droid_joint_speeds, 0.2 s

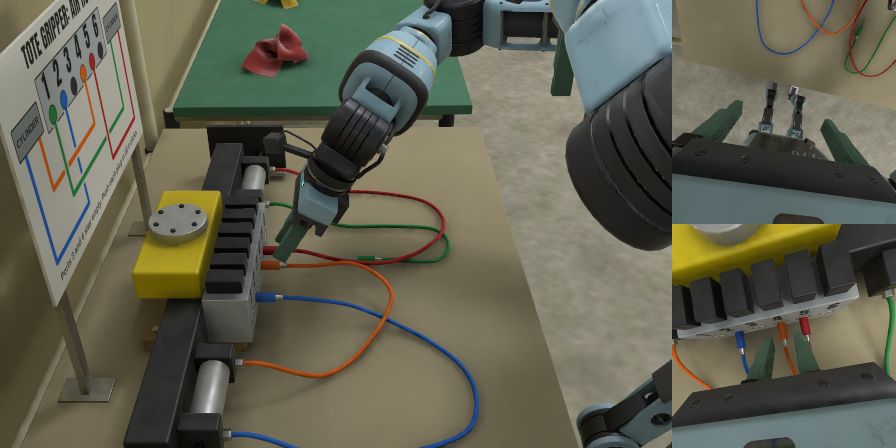R joints 114 24 -100 89 -121 68 -106, 636 -99 86, 50 0 -87, 0 -100 0, 28. L joints 142 23 -70 116 125 -104 101, 309 66 377, 0 0 -100, 0 -100 0, 110. Torso joints 413. Camera 537 752 713, 2 -82 -57, -100 -2 -2

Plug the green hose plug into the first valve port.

[0.23, 0.49, -0.13, 0.94, -0.06, 0.18, 0.40, 0.75, 0.03, 0.00, 0.02, -0.02, 0.02, -0.02, 0.00, 0.00, -0.010]
